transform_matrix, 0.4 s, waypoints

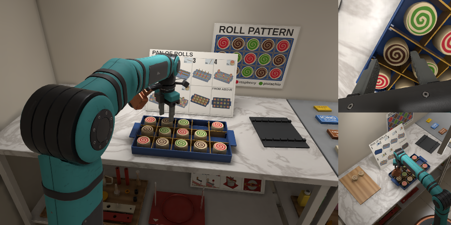R 698 -151 68, 0 0 -100, -74 -67 0, 55. Base. Camera -149 -205 599, 85 4 -52, 6 -100 2
matrix: 0.670 -0.742 0.000 0.698 -0.742 -0.670 0.002 -0.151 -0.001 -0.001 -1.000 0.068; gripper: 0.055
base: 0.000 0.000 0.000

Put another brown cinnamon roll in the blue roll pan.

matrix: 0.670 -0.742 -0.002 0.791 -0.742 -0.670 0.001 -0.023 -0.002 0.001 -1.000 0.086
